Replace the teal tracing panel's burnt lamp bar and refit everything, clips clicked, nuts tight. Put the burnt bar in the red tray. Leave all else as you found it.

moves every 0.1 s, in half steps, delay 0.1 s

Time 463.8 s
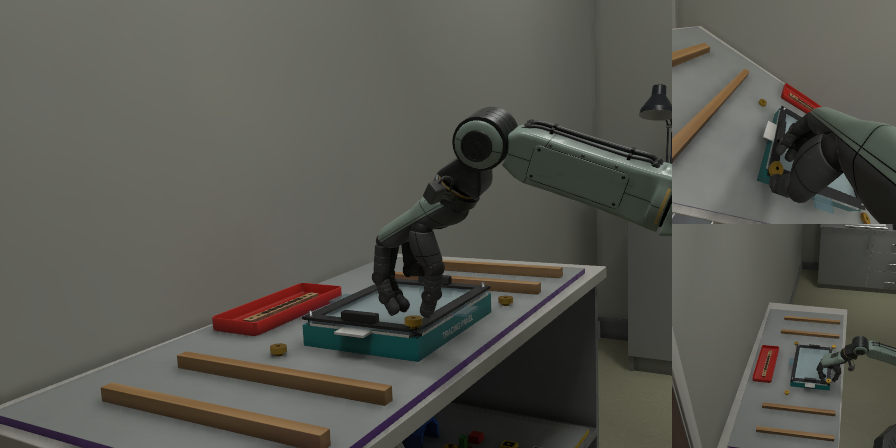C509 R524570511501600501425500567032t519530648i530582650m508581650r487549580e622534454

R501504497498440501500
R499504498498438501500
R500502500498438501500
R500500500498436501500
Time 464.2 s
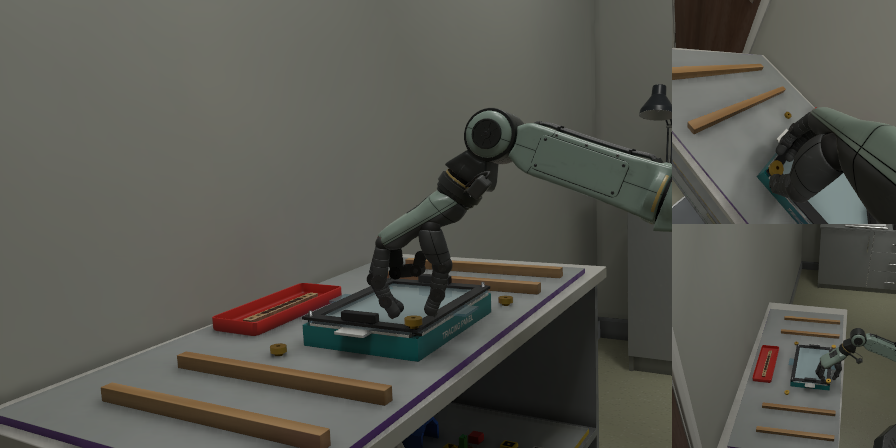C509 R524571511501600500403500525032t519530648i530582650m508581650r487549580e622533457

R501502497500434500500
R500502500500432500500
R500502500497426499500
R500502500497422499500
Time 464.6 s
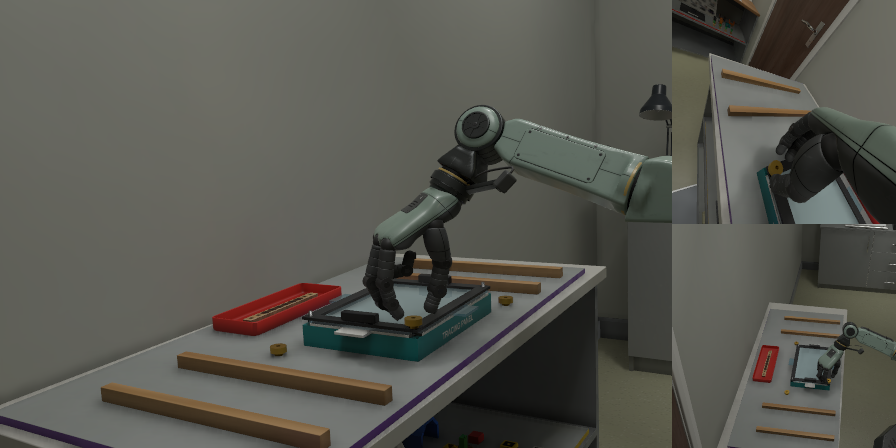C509 R524571511500600501403500474032t519530648i530582650m508581650r487549580e617531465

R500504500497420499500
R499506498497420499500
R499508498499418498500
R501514497499418498500
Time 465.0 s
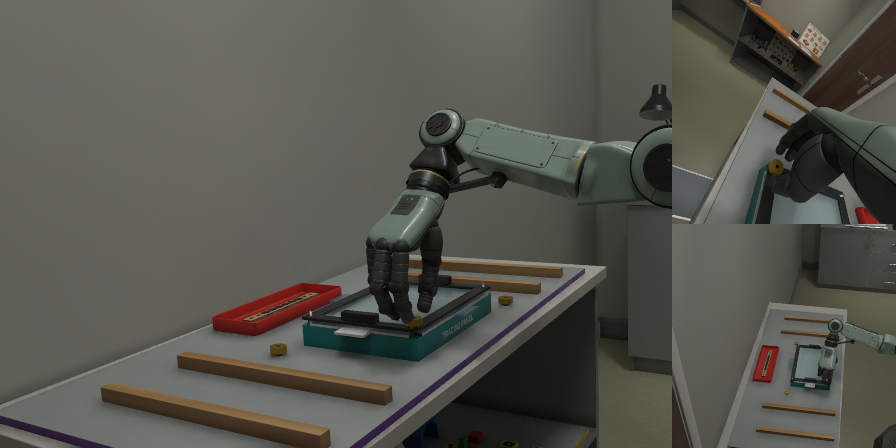C509 R524572512499600500436500423032t519530648i530582650m508581650r487549580e605524477

R499516498499418498500
R499514498499428498500
R499506498499460498500
hold
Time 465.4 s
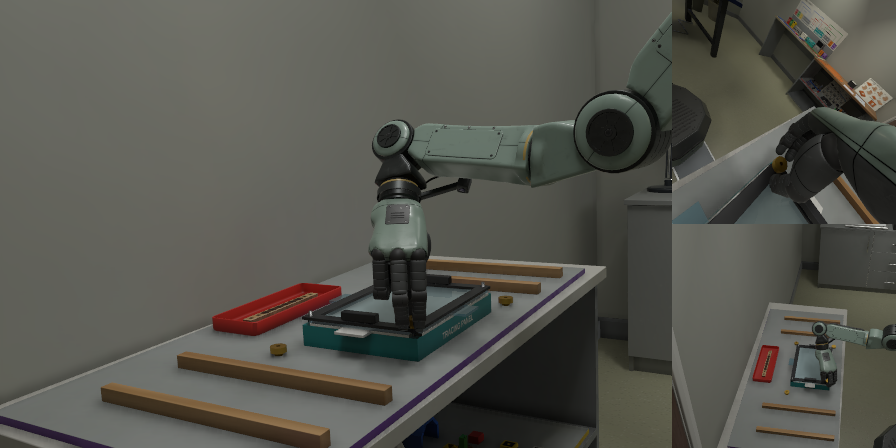C509 R524575512499600500486500401032t519530648i530582650m508581650r487549580e590513486

hold
hold
R501502497
Ri500498500m500499500
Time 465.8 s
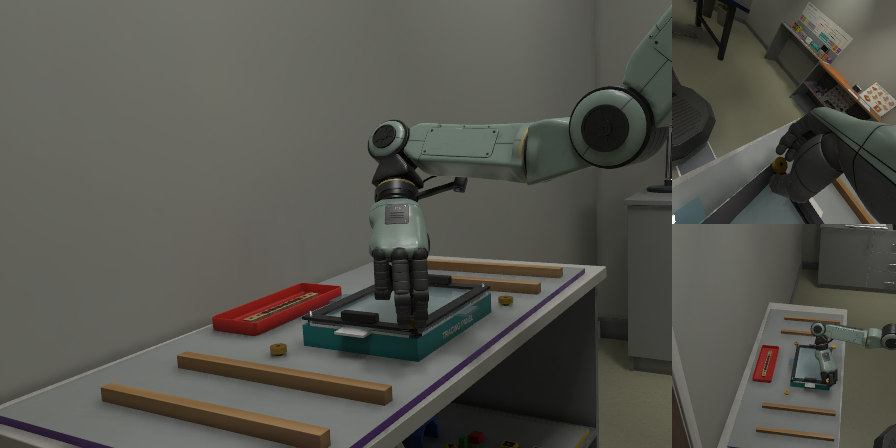C509 R524574512500600500487500401032t519530648i530582650m508581650r487549580e589512487

Rt500504500i500495500m500496500
R501502497500502500500t500505500i500494500m500495500
R501502497500504500500i500494500m500495500
R499502498500506500500t500504500i500495499m500495500
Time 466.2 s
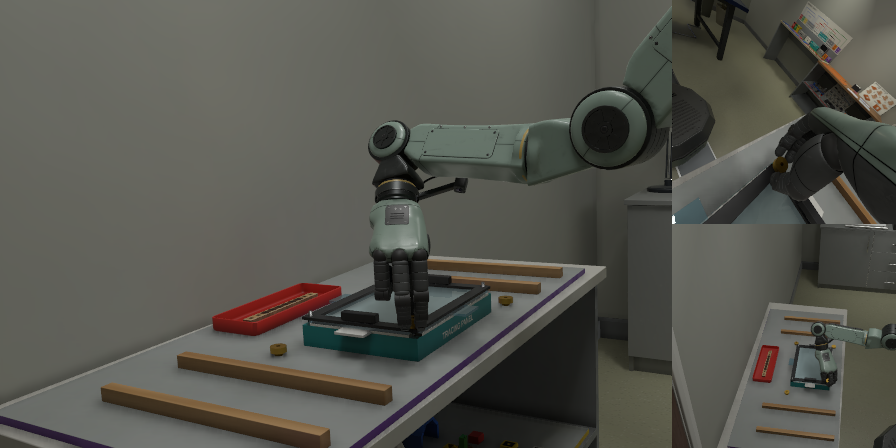C509 R524575512500600500486500401024t519534648i530576650m508577650r487549580e589512487

R499502498500510500500t500504500i500498499m500496500
R499502498500516500500m500499500
R499502498502534499500t501504499i500496499m500498499r500500499
R501502497502558499500t502510497i499493498m499494497r500500496
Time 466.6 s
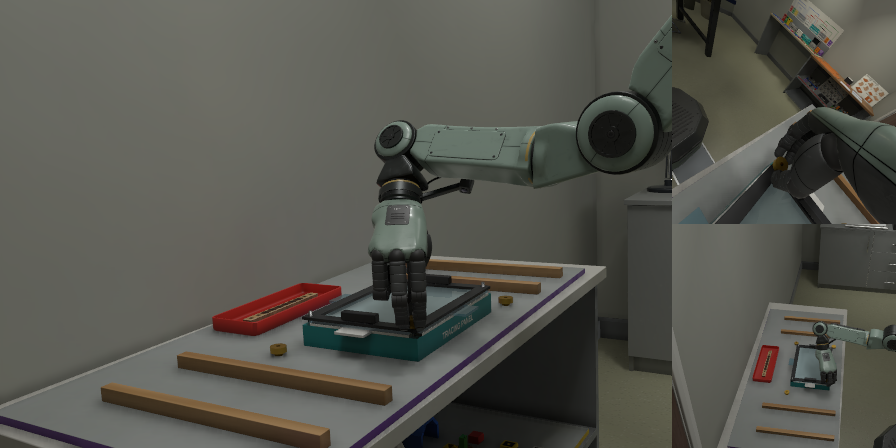C509 R524575512500600500475500403020t519536649i531575650m508575650r487549580e591513486

R501502497500574500500t502516495i499490498m499491496
R501502497501578502500r500500496
R501502496501576502500t503516496i498491498m500491497r500500497
R501502496501576502500t503516495r500500497
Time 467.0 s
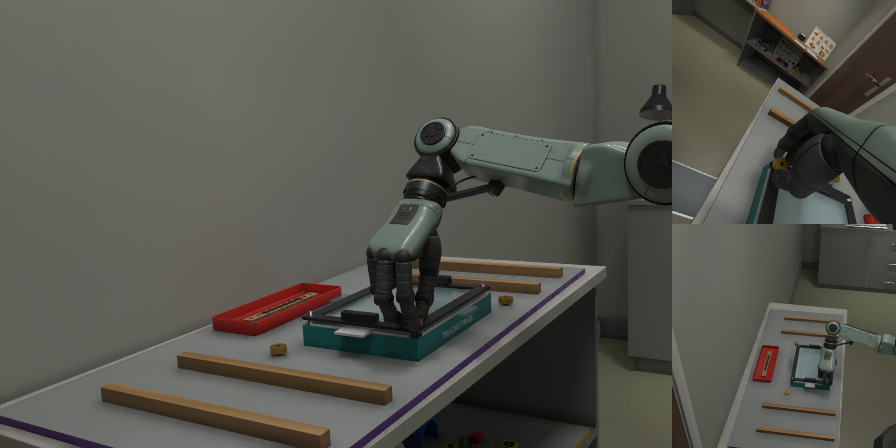C509 R524575512501600500428500430015t518538648i531572650m508573649r487549575e603523478

R499502496500576500500t504516495i498492497m500493497r500500497
R499502496500576500500r500501497
R499502496503574501500
R499502496503570501500r500501497
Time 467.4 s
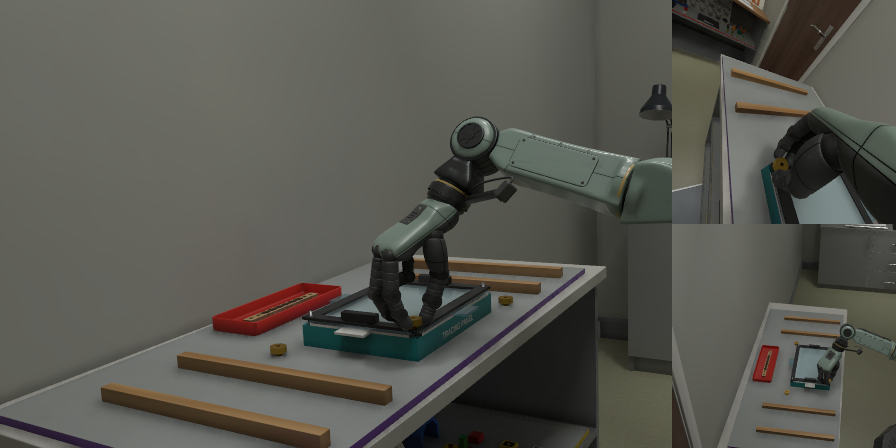C509 R524575511501600499402500481015t518538648i531572650m508572649r487549571e615530467

R499502496502566499500
R499500496502562499500
R499500496502562499500t505516495r500501498
R497500497502560499500
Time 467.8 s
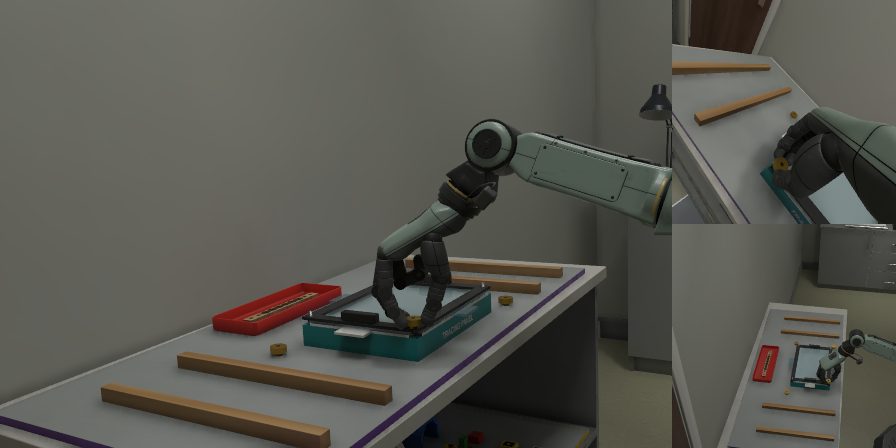C509 R524575511500600499405501530015t518538648i531572650m508573649r487550569e623533458

R497502497502560499500
R497500497502560499500
R497500497502560499500
R497502497502560499500
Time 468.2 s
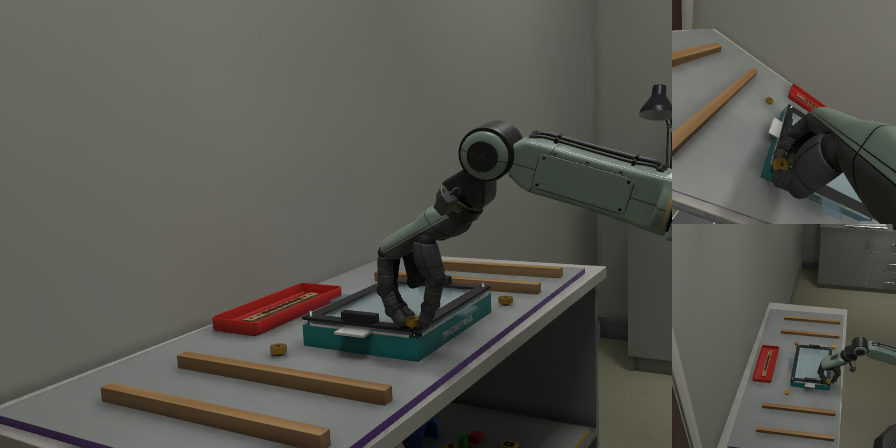C509 R524575511500600499428501570015t519538648i531572650m508573649r487551567e624534454

R497500497502562499500
R497500497501566497500
R495502497501568497500
R496502499501572497500
